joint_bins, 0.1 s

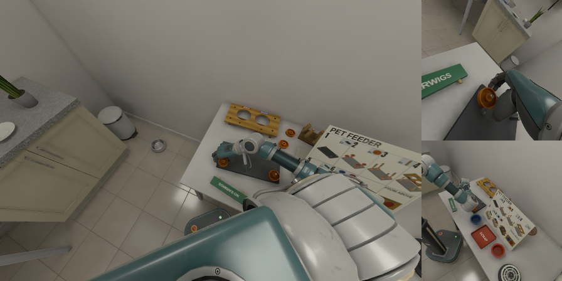R joints -12 49 -17 113 64 -51 -42, 354 -184 39, 1 0 -100, 49 87 1, 51, tips 16 12 124, 24 78 125, 6 77 125, -10 43 56, -22 42 51. Torso joints 840. Base. Camera 114 -28 725, 47 -17 -86, -35 -94 0

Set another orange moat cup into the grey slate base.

120 133 138 136 124 130 142 164 128 124 128 128 133 128 128 133 128 128 127 131 128 127 129 128 128 128 128
